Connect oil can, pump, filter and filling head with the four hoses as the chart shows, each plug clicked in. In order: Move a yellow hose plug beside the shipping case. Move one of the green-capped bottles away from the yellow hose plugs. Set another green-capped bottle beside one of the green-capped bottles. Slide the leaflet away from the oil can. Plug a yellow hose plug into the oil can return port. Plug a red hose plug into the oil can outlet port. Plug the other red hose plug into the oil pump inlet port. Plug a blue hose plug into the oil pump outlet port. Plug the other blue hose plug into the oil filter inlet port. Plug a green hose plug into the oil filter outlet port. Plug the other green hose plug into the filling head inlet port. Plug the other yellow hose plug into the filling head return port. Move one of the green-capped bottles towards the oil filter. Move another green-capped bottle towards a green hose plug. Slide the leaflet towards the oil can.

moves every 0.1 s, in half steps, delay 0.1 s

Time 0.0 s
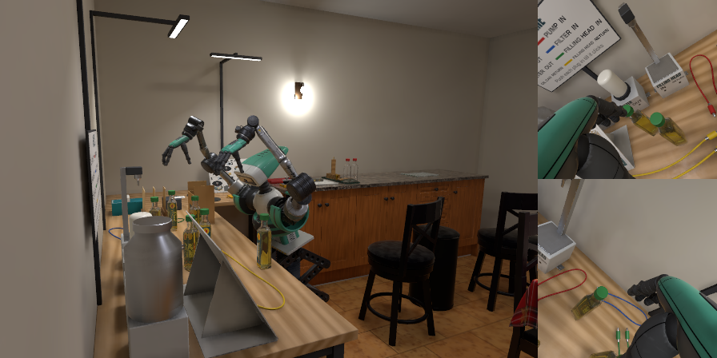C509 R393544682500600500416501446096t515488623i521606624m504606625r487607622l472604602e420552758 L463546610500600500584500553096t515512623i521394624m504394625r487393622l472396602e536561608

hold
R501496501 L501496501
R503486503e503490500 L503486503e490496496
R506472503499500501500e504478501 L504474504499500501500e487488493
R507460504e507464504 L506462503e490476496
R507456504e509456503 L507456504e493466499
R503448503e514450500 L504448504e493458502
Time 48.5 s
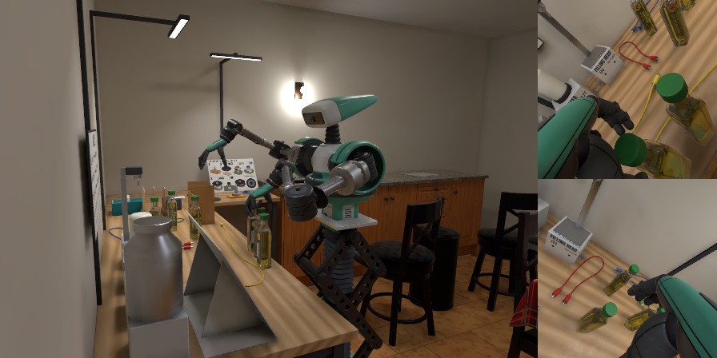C509 R438547670499600500404499471096t515488623i521606624m504606625r487607622l472604602e517532733 L493589606500600500600500498054t515489624i524421625m506420625r490460563l479461559e528559523

L500456500r500500502
L500436500t500499500r500500502e483466506
L500426500e480440503
L500430500e483426498
L500454500e490446499
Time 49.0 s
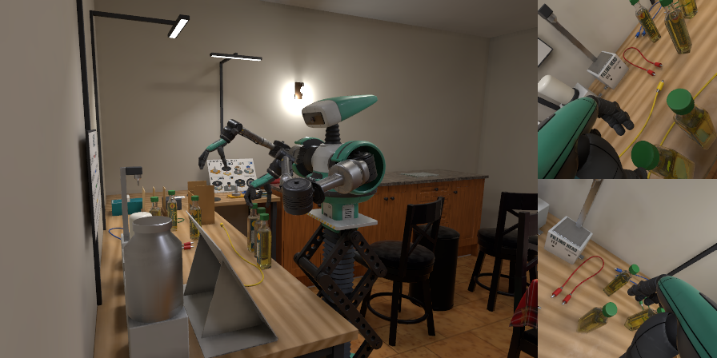C509 R438547670499600500404499471096t515488623i521606624m504606625r487607622l472604602e517532733 L493574606500600500600500498051t515486624i524421625m506420625r490460566l478461559e524548523

Le497476497
hold
L501500499
hold
L492498479t500495500i500504500m500505500
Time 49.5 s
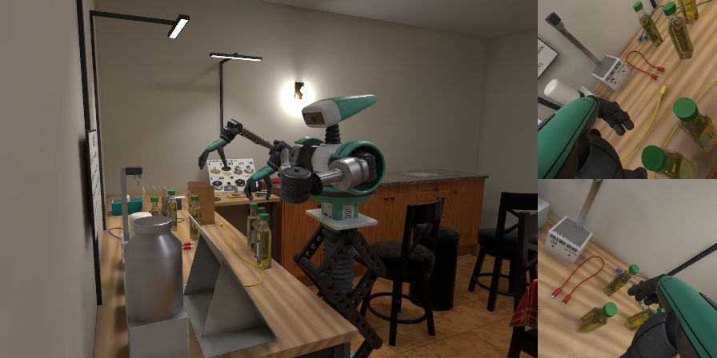C509 R438547670499600500404499471096t515488623i521606624m504606625r487607622l472604602e517532733 L493572606500600500600500498050t515486624i524421625m506420625r490460566l478461559e524545523

L480496442500496497500
L469494410500494494500i500504500
L466492399500492494500t500496500
L466492399500494494500t500499500
L465492403500494494500t500495500i500502500m500502500
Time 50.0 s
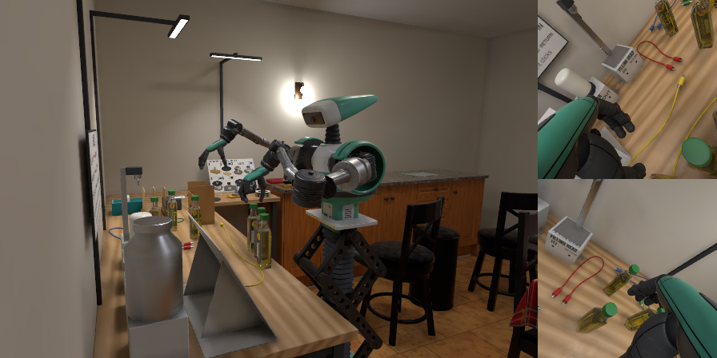C509 R438547670499600500404499471096t515488623i521606624m504606625r487607622l472604602e517532733 L487570586504600500600496502040t515480624i524426625m506425625r490460566l479461559e536545509

L465490403500494494500t500501500i500500501m500501500
L465490403500492494500i500500501
L464490402500492494500i500499500m500499500
L464490402498492493500t500501500e539486474
L464488402500492492500
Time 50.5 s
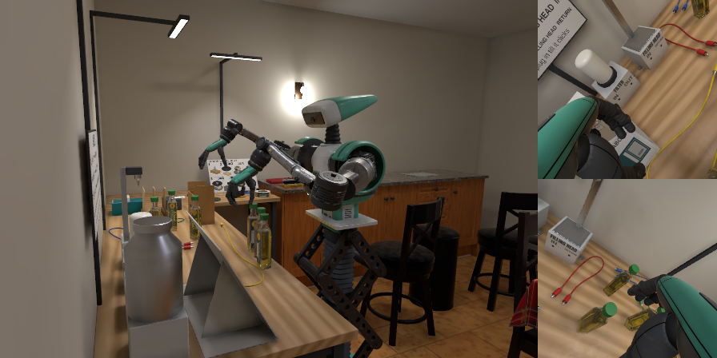C509 R438547670499600500404499471096t515488623i521606624m504606625r487607622l472604602e517532734 L478568562510600501599490508040t515481624i524426626m506426625r490460566l479461559e548544500

L464486402501492493500
L462484403500492494500
L464484405500490494500
L464484405498490493500
L461484405500490492500
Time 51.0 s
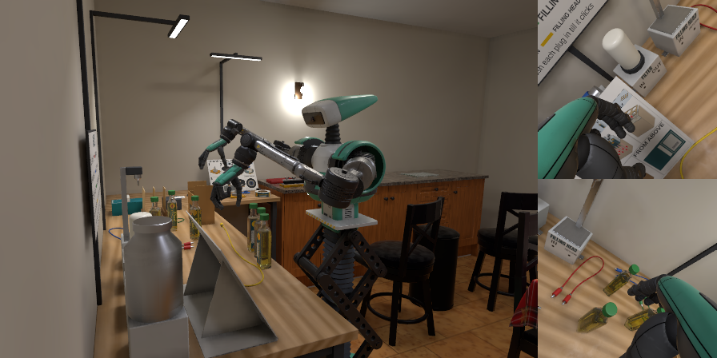C509 R438547670499600500404499471096t515488623i521606624m504606625r487607622l472604602e517532733 L468564537516599502597483516041t515481624i524425625m506425625r490460566l479461559e552542498

L461482405500490492500
L459480406501488493500
L459480406501486490500
L459480406503486489500
L459488406502484486500
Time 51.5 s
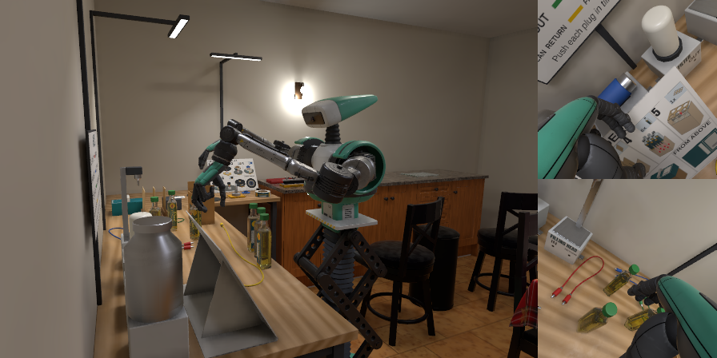C509 R438547670499600500404499471096t515488623i521606624m504606625r487607622l472604602e517532733 L458559513525597507593474525041t515481624i524425625m506425625r490460566l479461559e546538501

L462498406505480483500
L471514414507478481500
L483528431505482483500
L493528455503488489500
L498514479
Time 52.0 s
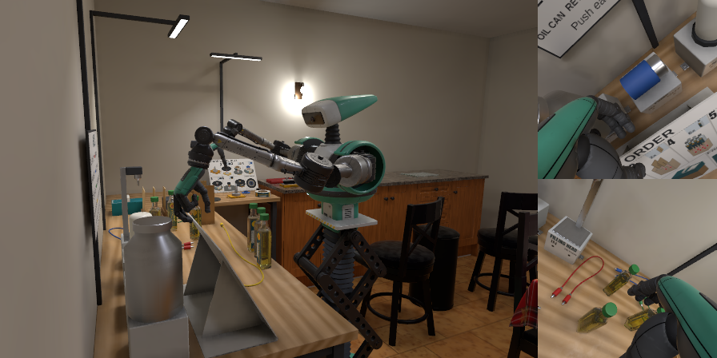C509 R437547670499600500404499471096t515488623i521606624m504606625r487607622l472604602e517532733 L453563494537591517583459537041t515481624i524425625m506425625r490460566l479461559e534532510

hold
hold
hold
hold
hold
L499500501
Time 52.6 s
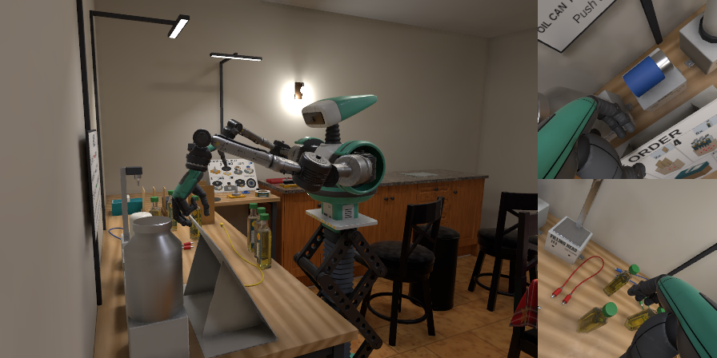C509 R438547670499600500404499471096t515488623i521606624m504606625r487607622l472604602e517532733 L453563494537591516583459537041t515481624i524425625m506425625r490460566l479461559e534532510

L497502500
hold
hold
hold
L510516501
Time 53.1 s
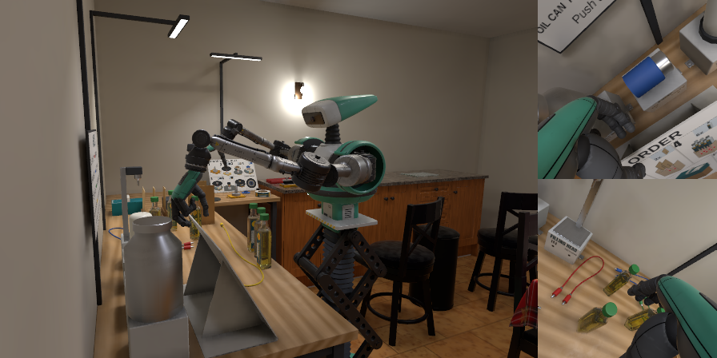C509 R438547670499600500404499471096t515488623i521606624m504606625r487607622l472604602e517532733 L452564494537591516583459537041t515481624i524425625m506425625r490460566l479461559e534532510

L517532502e526518475
L520540502
L518534504
L516532507
L514526508
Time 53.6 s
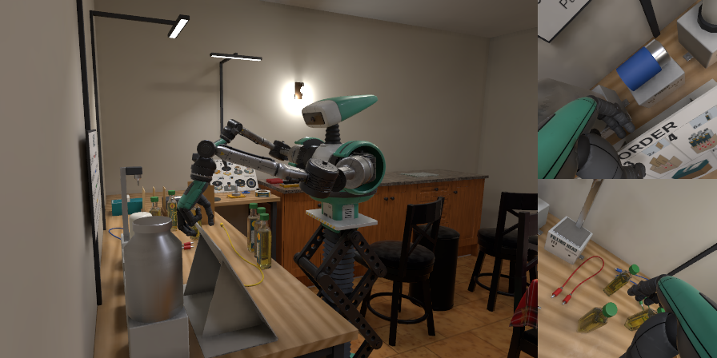C509 R438547670499600500404499471096t515488623i521606624m504606625r487607622l472604602e517532733 L456572495537591516583460538041t515481624i524425625m506425625r490460566l479461559e540538505

L509516505
L504506501
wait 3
Lt500497500i500503500m500502500
Lt500495500i500505500m500504500
Li500505500m500504500
